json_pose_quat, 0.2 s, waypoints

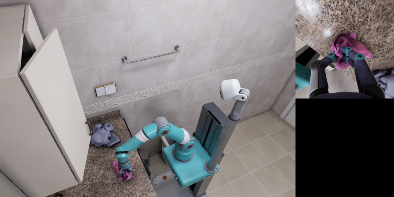R 484 -10 978, 0 -1 -100, 82 -57 0, 0, tips 0 -19 120, 10 -6 121, -10 -6 121. Camera 585 581 2155, -29 -67 -68, -92 39 0
{"arm": {"position": [0.484, -0.010, 0.978], "rotation": [0.003, 0.886, 0.464, -0.002], "gripper": 0.000, "thumb": [0.000, -0.019, 0.120], "index": [0.010, -0.006, 0.121], "middle": [-0.010, -0.006, 0.121]}}

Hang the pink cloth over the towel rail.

{"arm": {"position": [0.468, 0.016, 0.954], "rotation": [0.002, 0.886, 0.463, -0.001], "thumb": [0.000, 0.010, 0.104], "index": [0.010, -0.026, 0.105], "middle": [-0.010, -0.027, 0.105]}}
